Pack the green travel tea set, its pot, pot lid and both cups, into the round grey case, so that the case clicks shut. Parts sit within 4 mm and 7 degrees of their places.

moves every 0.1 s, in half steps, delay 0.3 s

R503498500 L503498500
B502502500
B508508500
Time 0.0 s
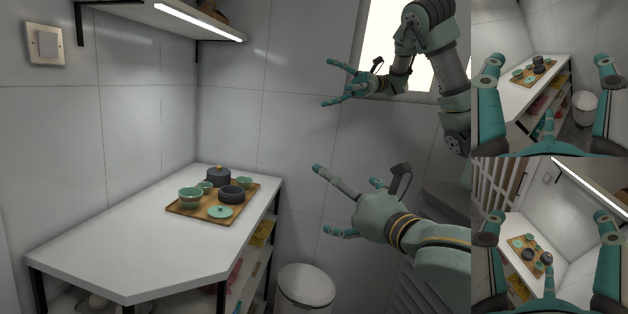C516 R582500479402507479479494598142t500418647i571541647m429541647e622452440 L559554378477507597592470524142t500582647i571459647m429459647e618593289

B516516500
L495500493 B524524500
B532531500
B538537500
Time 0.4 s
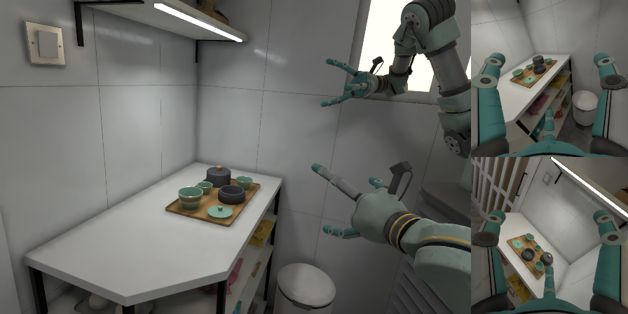C516 R582500478402507479479494598142t500418647i571541647m429541647e620452438 L558553377477507597592470524142t500582647i571459647m429459647e616593288

B543542499
B547546499
B549548500
B550549500
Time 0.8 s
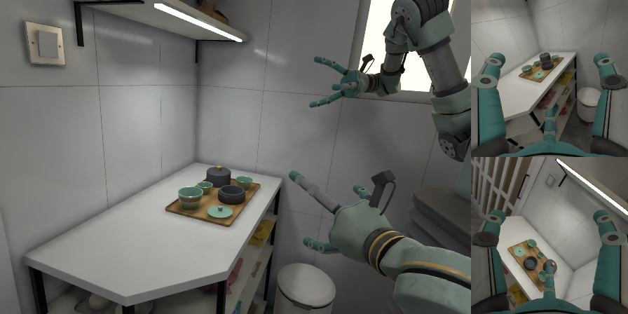C516 R564500462402507479479494598142t500418647i571541647m429541647e603452422 L540554361477507597592469524142t500582647i571459647m429459647e599593272

B549549500
B547547500
B544543500
B540539500
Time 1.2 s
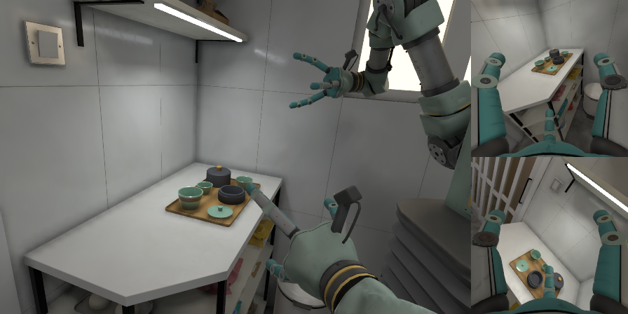C516 R545500445402507480479494598142t500418647i571541647m429541647e587452408 L522554344477507597592470524142t500582647i571459647m429459647e583593257

B534533499
B526526500
B518518500
B510511500
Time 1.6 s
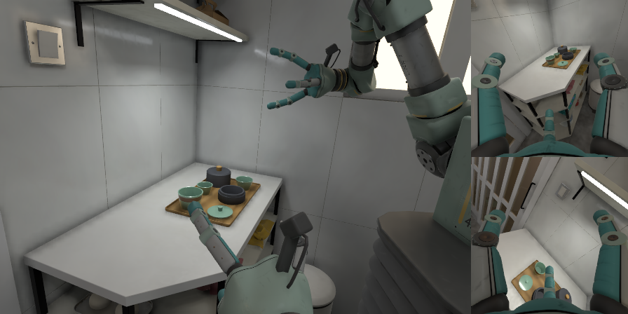C516 R527499427402507480479493598142t500418647i571541647m429541647e568451391 L503554326477507597592469524142t500582647i571459647m429459647e564593239

hold
hold
hold
hold
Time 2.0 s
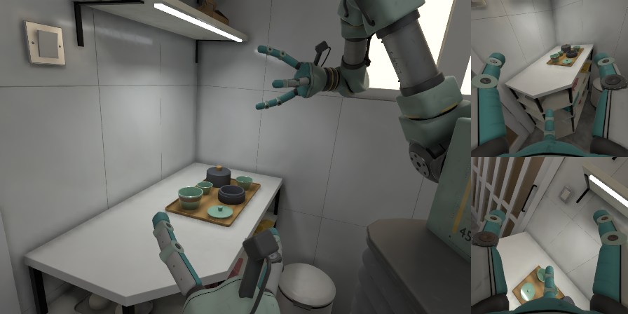C516 R520499421402507480479493598142t500418647i571541647m429541647e560451383 L496554320477507597592469524142t500582647i571459647m429459647e555593231

hold
hold
hold
hold
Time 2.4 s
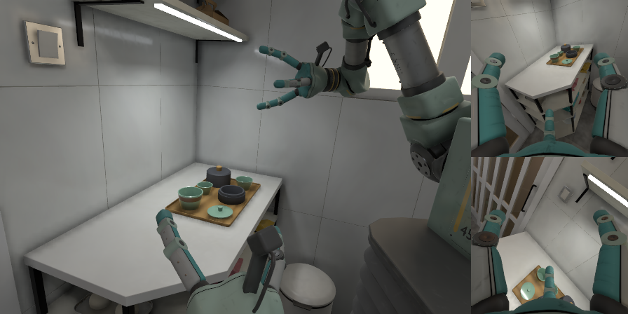C516 R521500422402507480479494598142t500418647i571541647m429541647e560452382 L497554321477507597592470524142t500582647i571459647m429459647e555593231

hold
hold
hold
hold
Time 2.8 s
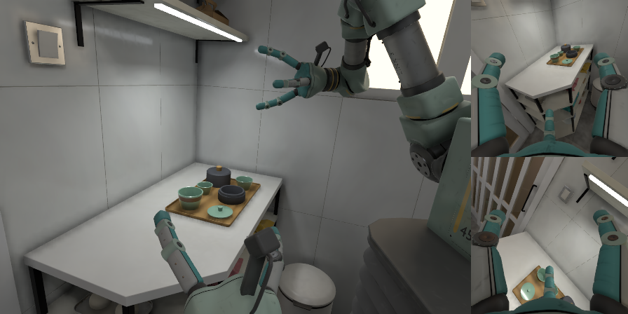C516 R520500422402507480479494598142t500418647i571541647m429541647e559452382 L497554320477507597592470524142t500582647i571459647m429459647e555593231

R501500502502500499500
R495508506504500495500
R484522516507498490500e475518506
R471538525511498485500e464526511
R461556538515498480500e454536518
R451572552519502475500e439550518
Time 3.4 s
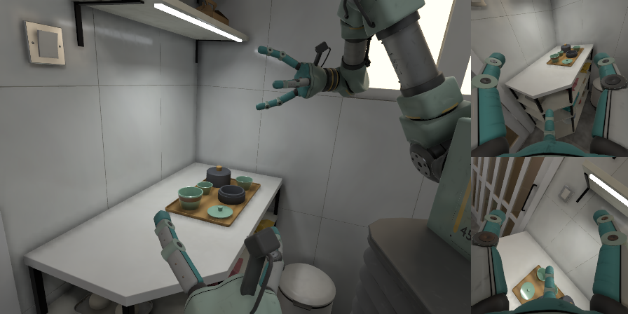C516 R520500422402508480479493598142t500418647i571541647m429541647e559452382 L497554320477507597592470524142t500582647i571459647m429459647e555593231

R441588566522504469500e432562521
R436602579525506465500e426572523
R431612593526510464500e422584525
R429618604526516464500e422594525
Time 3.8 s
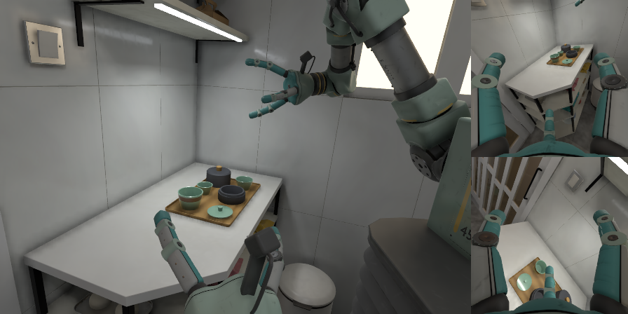C516 R514509428404521480477488597142t500418647i571541647m429541647e552457385 L497554320477507597592470524142t500582647i571459647m429459647e555593231

R428622612526522467500e425600526
R429622618525526470500e430606525
R432618619523530474500e437610525
R438612617519534479500e446610524
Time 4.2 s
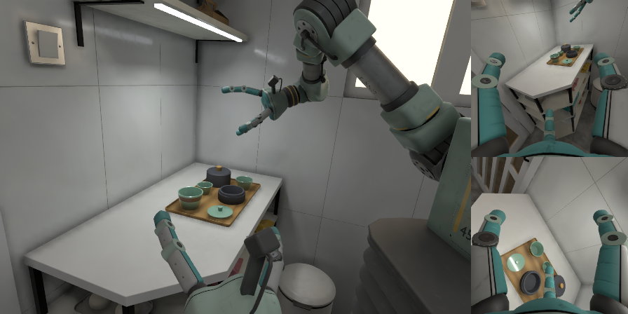C516 R502529443410542489478478595142t500418647i571541647m429541647e540470390 L497554320477507597592470524142t500582647i571459647m429459647e555593231

R445606610517536486500e453608521
R454596598515536490500e462600519
R464584587513534494500e470592516
R472570571510530497500e476584515
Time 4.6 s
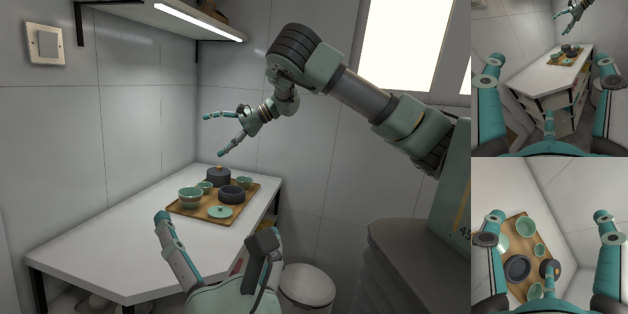C516 R489550464418557509488468594142t500418647i571541647m429541647e530487396 L497554321477507597592470524142t500582647i571459647m429459647e555593231

R480558558507526500500e483570510
R488542542506520501500e489552508
R492528527503514500500
R498512514
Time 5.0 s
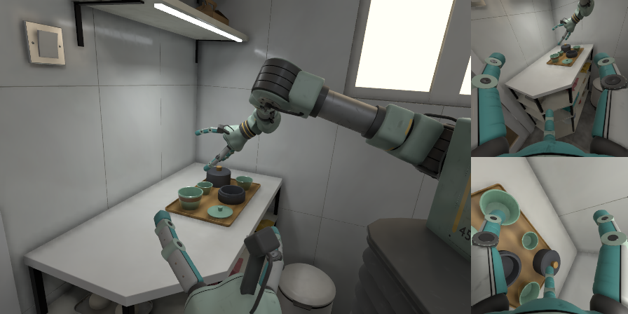C516 R482566481425560528504462592142t500418647i571541647m429541647e524503400 L497554321477507597592470524142t500582647i571459647m429459647e555593231

hold
hold
hold
hold
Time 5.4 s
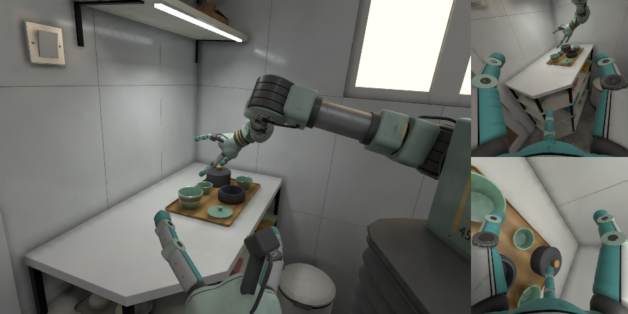C516 R480573487428559536513460591142t500418647i571541647m429541647e523509401 L497554321477507597592470524142t500582647i571459647m429459647e555593231

hold
R503494498
R505492497
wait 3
R502500499t500501500i499500500m501500500
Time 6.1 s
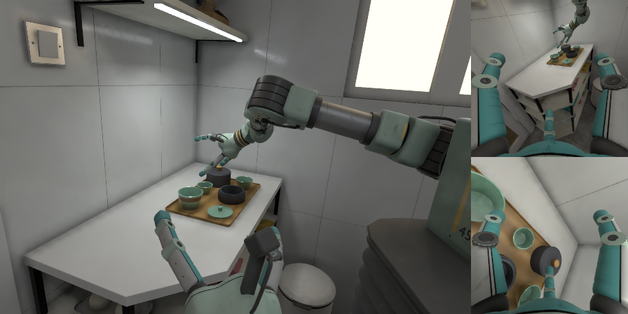C516 R480572487428559537513460591142t500418647i571541647m429541647e523509401 L497554321477507597592470524142t500582647i571459647m429459647e555593231

R498510501t500509500i492496500m508496500
R497522502t500512500i490494500m510494500
R495534506t500511500i491494500m509494500
R492540506501502502500t500508499i491495499m509495499
R492544506t500506500i491495500m509495500
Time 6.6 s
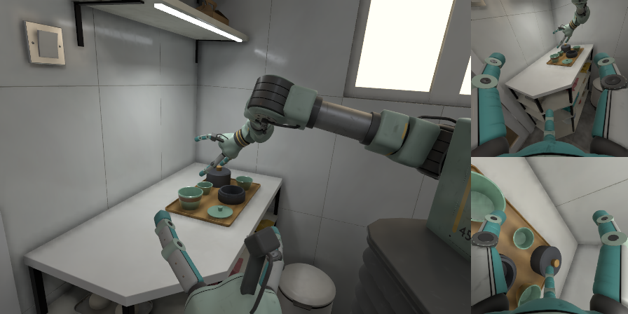C516 R480573487428559537513460591142t500421647i568540647m432540647e523510401 L497554321477507597592470524142t500582647i571459647m429459647e555593231

R493544505t500505500i491495500m509495500
R495544503t500506500i490494500m510494500
R496546505t500507500i491495500m509495500
R495544503t500508500i496498500m504498500
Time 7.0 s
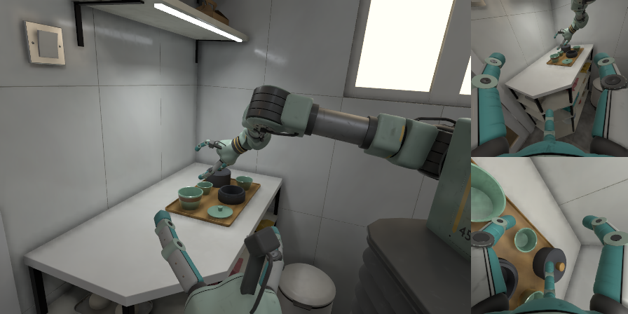C516 R479580488428559537514460590113t500434647i555532647m445532647e522516402 L497554321477507597592470524142t500582647i571459647m429459647e555593231

R495544503t500508500i497498500m503498500
R496540501t500499500i496497500m504497500
R497532502t500509500i482489497m518489497
R500520500t500503500i500500499m500500499
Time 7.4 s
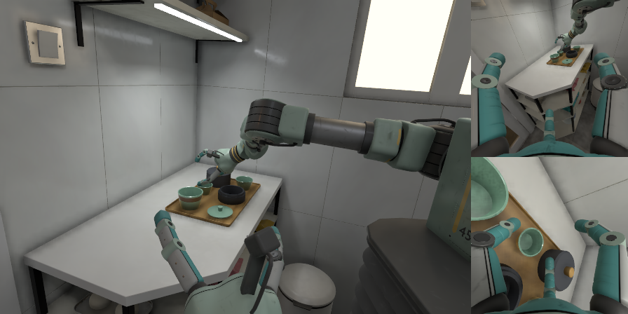C516 R477588489428559538514460590093t500442647i546526647m454526647e522523404 L497554321477507597592470524142t500582647i571459647m429459647e555593231

Ri504503500m496503500
Rt500499500m491505501
hold
hold
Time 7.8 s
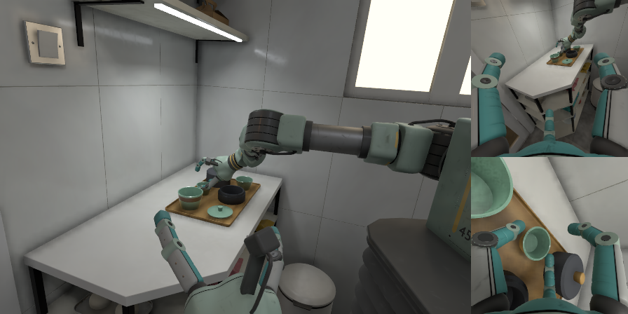C516 R476595490428559538514460590072t500450647i535520646m464520646e522528405 L497554321477507597592470524142t500582647i571459647m429459647e555593231

R500496497
R497496495500498500500
hold
hold
hold
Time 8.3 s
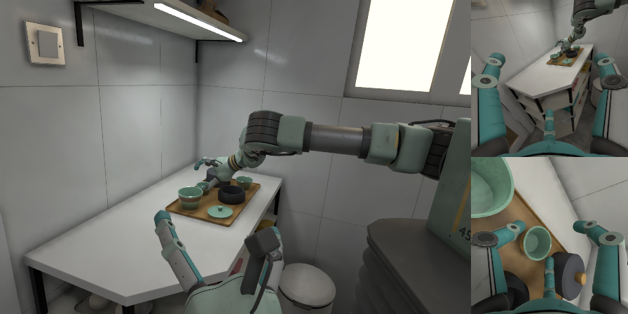C516 R476595489428559538514460590086t500449647i543525646m456525647e522528405 L497554321477507597592470524142t500582647i571459647m429459647e555593231

hold
Rt500512500m510494500
hold
hold
Rm504498500
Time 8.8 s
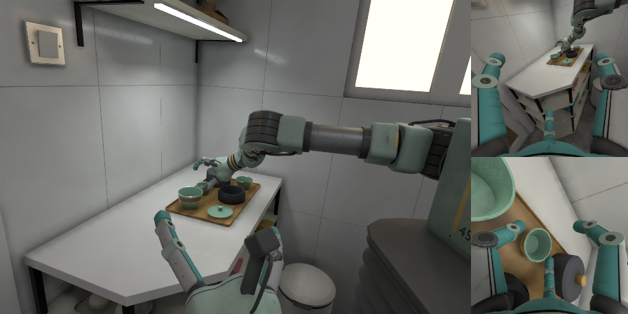C516 R476595489428559537513460590085t500449647i544525646m456525647e522528405 L497554321477507597592470524142t500582647i571459647m429459647e555593231

Rt500504499m506497499
Rt500506498m508495499
Rt500507498m509493499
Rt500508498m509491498
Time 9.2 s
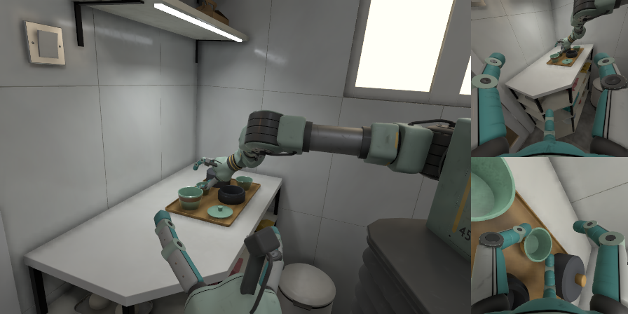C516 R476595489428559537514460590073t500459647i544525646m464522647e522528405 L497554321477507597592470524142t500582647i571459647m429459647e555593231

Rt500508499m508489498
Rm507487497
hold
hold
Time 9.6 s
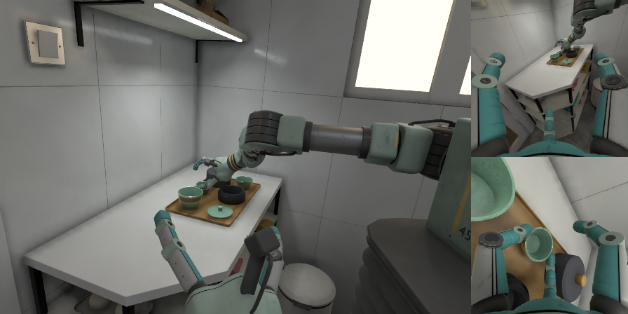C516 R476595489428559537514460590071t500460646i544525646m466522647e522528405 L497554321477507597592470524142t500582647i571459647m429459647e555593231

R504472499
R508446501
R530420511500498500500
R556414524500494500500e515430531
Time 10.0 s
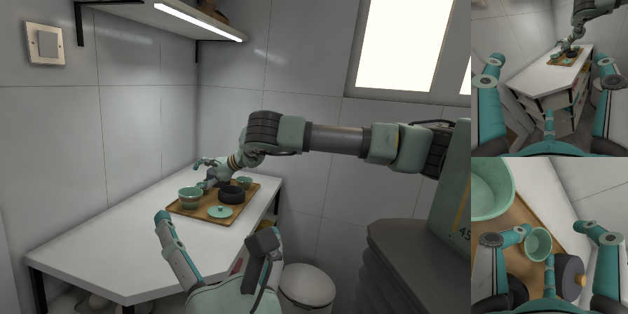C516 R476595489428559537514460590071t500459647i544525646m465520647e522528405 L497554321477507597592470524142t500582647i571459647m429459647e555593231

R587432539498490501500
R606458550497488500500
R617480554497486500500
R620488555497486500500
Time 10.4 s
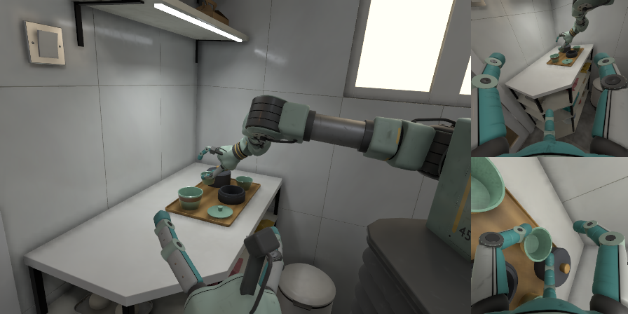C516 R481583491427559536512459591071t500459647i544525646m465520647e523520406 L497554320477507597592470524142t500582647i571459647m429459647e555593231

R616490553498486501500
R607492547498488501500
R579504535498490501500
R551516520
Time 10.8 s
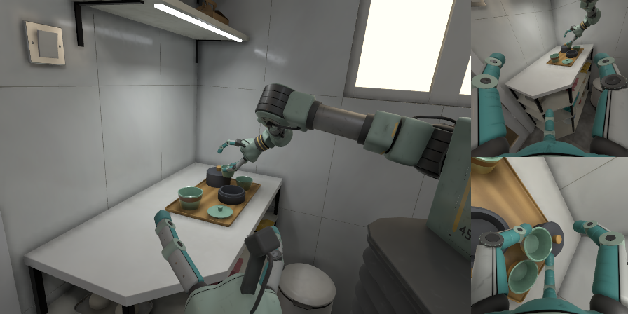C516 R501579501425559529505461592071t500459647i544525646m465520647e529514420 L497554321477507597592470524142t500582647i571459647m429459647e555593231

R523516508
R510508500
hold
hold
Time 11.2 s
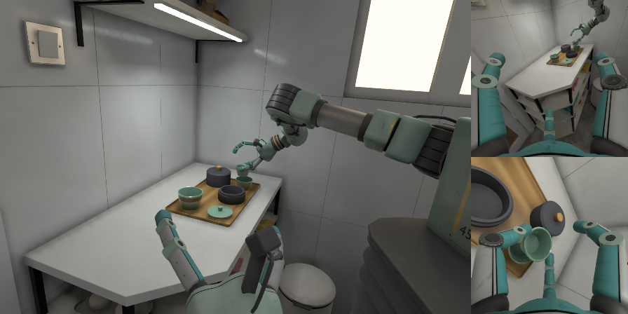C516 R514581507423559524500462592071t500459647i544525646m465520647e537513433 L497554321477507597592470524142t500582647i571459647m429459647e555593231

hold
R503512500
R506526501501498502500
R506538501
R506536501
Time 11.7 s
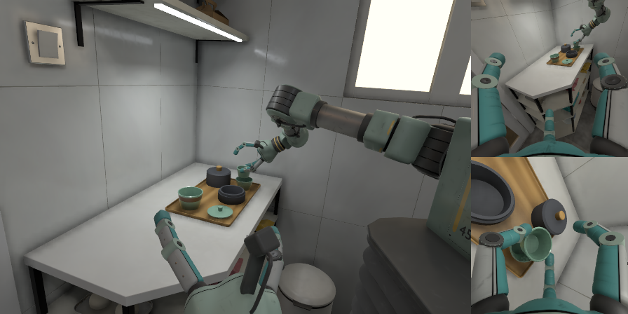C516 R514582507423559524500462592071t500459647i544525646m465520647e538514434 L497554321477507597592470524142t500582647i571459647m429459647e555593231

R503530498
R503520498
R500510497
hold
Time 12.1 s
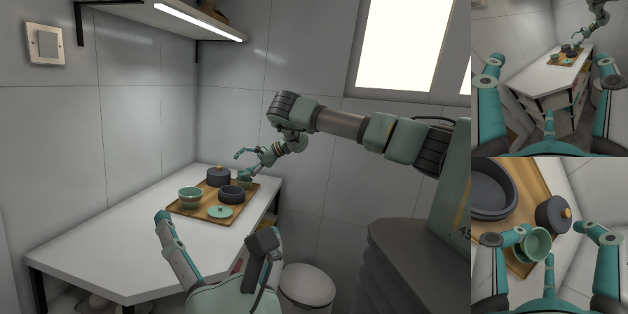C516 R515588507422559524499462592071t500459647i544525646m465520647e539519436 L497554321477507597592470524142t500582647i571459647m429459647e555593231

hold
hold
R503494498t500501500m501500500
R503492498m501500500
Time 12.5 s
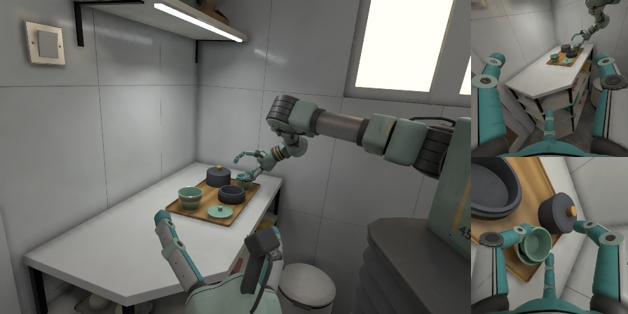C516 R515591507422558524499461592071t500459647i544525646m465520647e539521436 L497554321477507597592470524142t500582647i571459647m429459647e555593231

R503490498t500499500m499500500
R500488497t500498500i502501500m498500500
Rt500497500i504502500m497500500
Rt500496500i505503500m497501500
Rt500487500i510506500m488507500
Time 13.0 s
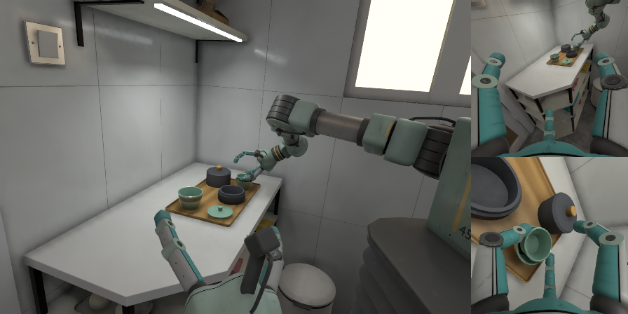C516 R515590507422559524499461592073t500458647i544525646m464522647e539521436 L497554321477507597592470524142t500582647i571459647m429459647e555593231

Ri507504500
Ri503501500m492505499
R503498498i498498500
R502504499502500499500i496497500
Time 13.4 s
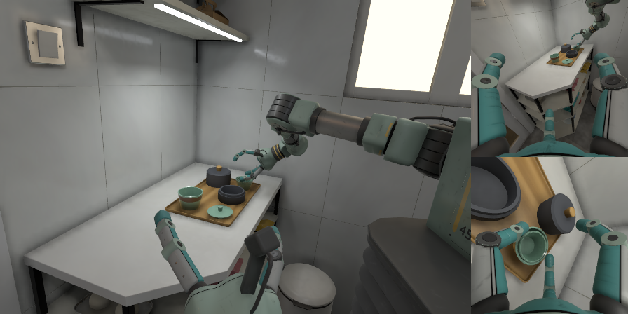C516 R514590507422559524499461592085t500452647i549529647m459523647e539520436 L497554321477507597592470524142t500582647i571459647m429459647e555593231

R500512497503498498500
R498516497i498499500
R498514497504498499500
R500508497
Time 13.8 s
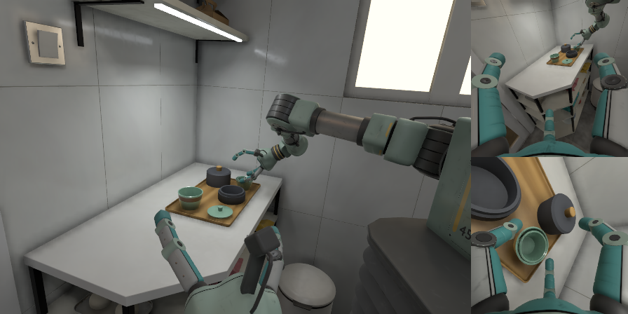C516 R515590507423559524499461592098t500444647i551529647m451528647e539521436 L497554321477507597592470524142t500582647i571459647m429459647e555593231

R500502497
hold
hold
hold
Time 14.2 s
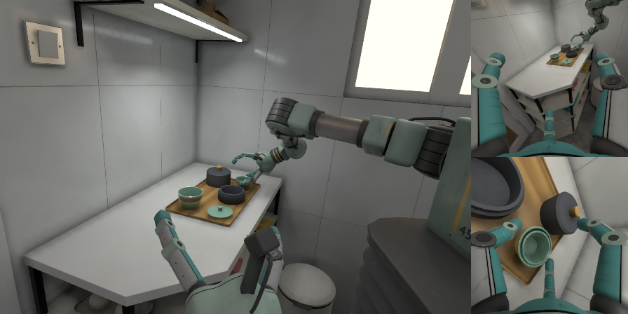C516 R514593507423559524498459591097t500444647i549528647m451528646e538523436 L497554321477507597592470524142t500582647i571459647m429459647e555593231

Rt500511500m510494500
hold
hold
Rt500504499m507495500
Rt500507498m510494499
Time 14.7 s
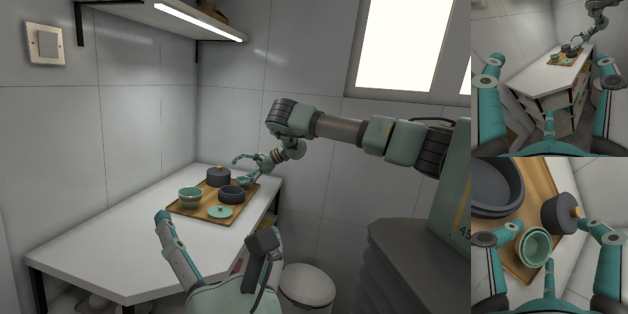C516 R514593507423559524498459591090t500449647i549528647m455526647e538523436 L497554321477507597592470524142t500582647i571459647m429459647e555593231

Rt500510498m512492499
Rt500512497m512490498
Rt500513498m512487498
Rt500514498m511484497
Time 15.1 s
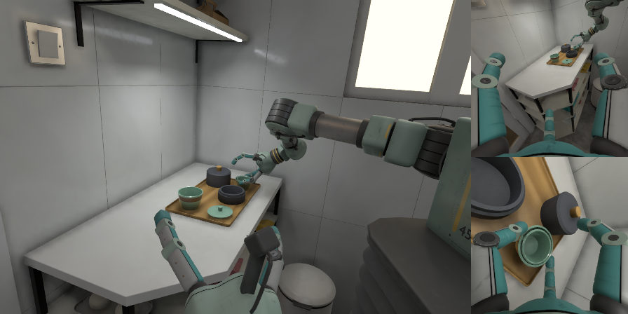C516 R514593507423559524498459591085t500453646i549528647m460525647e538523436 L497554321477507597592470524142t500582647i571459647m429459647e555593231

Rt500515499m511481496
hold
hold
R500472497
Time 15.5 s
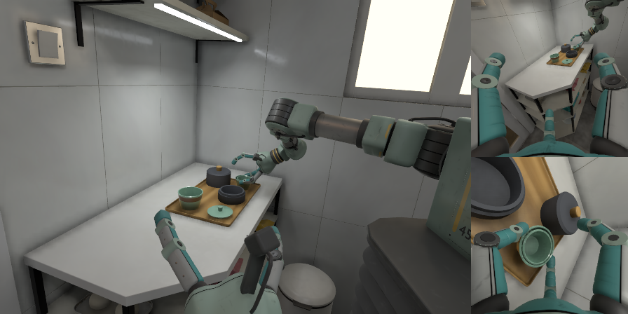C516 R514593507423559524498459591083t500454646i549528647m461525647e538523436 L497554321477507597592470524142t500582647i571459647m429459647e555593231

R496448491500498500500
R475428471500496500500e484446470
R451426449500494500500
R429440428500492500500
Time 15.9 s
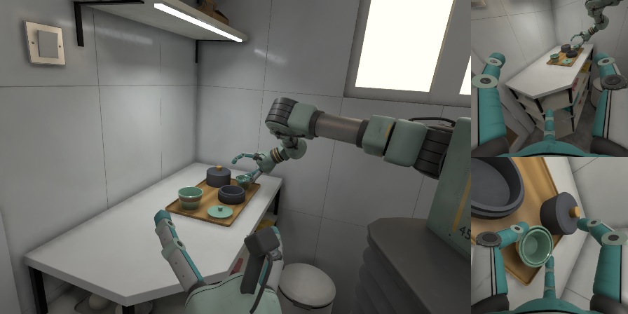C516 R514592507423559524498459591084t500454647i549528647m459524647e538523436 L497554321477507597592470524142t500582647i571459647m429459647e555593231

R418458416500492500500
R412474410500490500500
R408478408500490500500
R408478408500490500500
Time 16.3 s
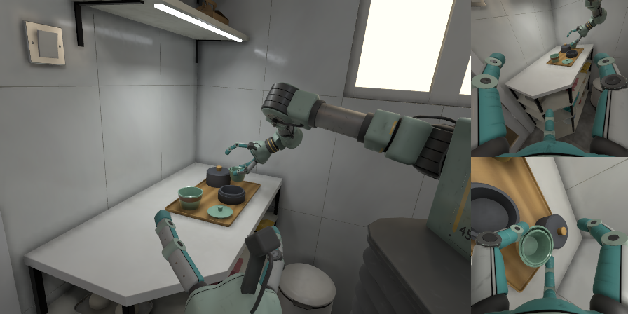C516 R505581498422559522495459591084t500454647i549528647m459524647e534513428 L497554321477507597592470524142t500582647i571459647m429459647e555593231

R410478407500490500500
R410478407500490500500
R411478409500490500500e478490417
R414480414500490500500
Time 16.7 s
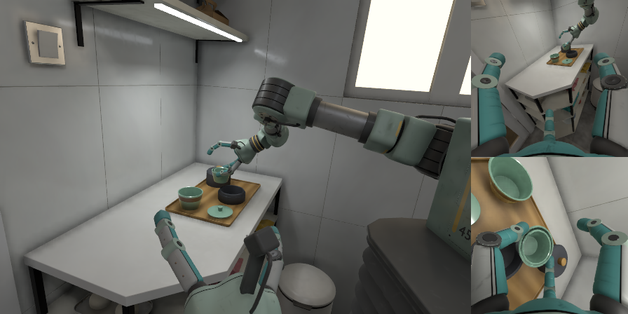C516 R489577483421559517489459591084t500454647i549528647m459524647e527510413 L497554321477507597592470524142t500582647i571459647m429459647e555593231

R423482419500490500500
R443500440
R465514461
R485518482498498501500
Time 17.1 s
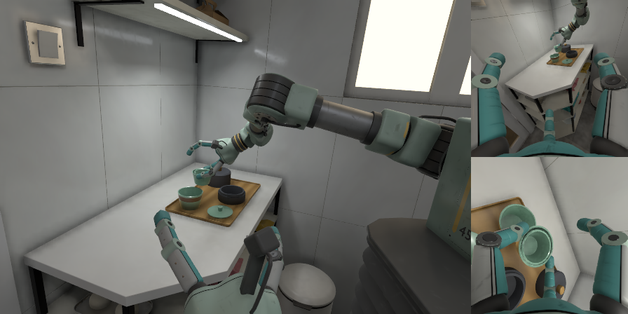C516 R473574467420559512484459590084t500454647i549528647m459524647e522509398 L497554321477507597592470524142t500582647i571459647m429459647e555593231

hold
hold
hold
hold
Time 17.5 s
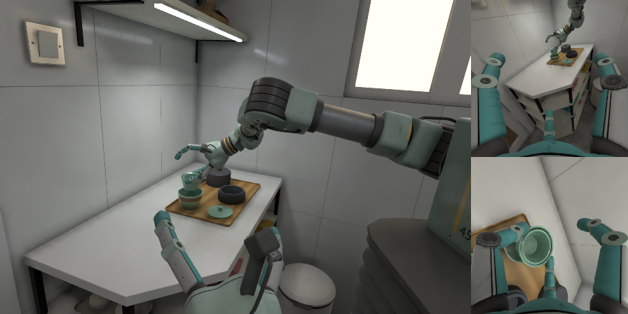C516 R466576460420559510482460590084t500454647i549528647m459524647e521511392 L497554320477507597592470524142t500582647i571459647m429459647e555593231

R498512501
R496530501500502500500
R496542501
R498542501
R502534499
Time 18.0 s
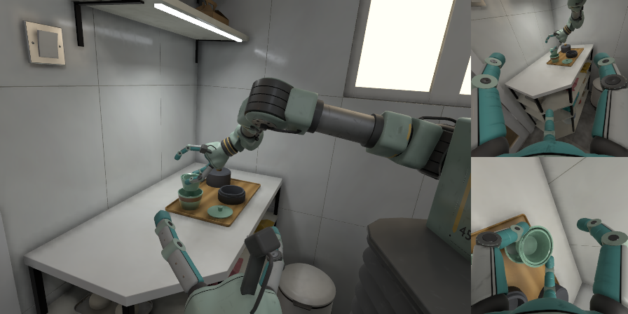C516 R466578461420559510482460590084t500454647i549528647m459524647e520513392 L497554320477507597592470524142t500582647i571459647m429459647e555593231

R504526499
hold
hold
hold
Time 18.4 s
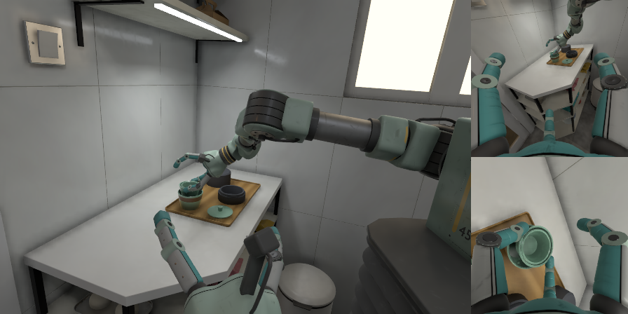C516 R465585461420559510482460590084t500454647i549528647m459524647e520517393 L497554321477507597592470524142t500582647i571459647m429459647e555593231

Rt500501500m502499500
R502494499t500501500m501500500
R502490499t500499500i501500500m499500500
Rt500499500i502501500m499500500
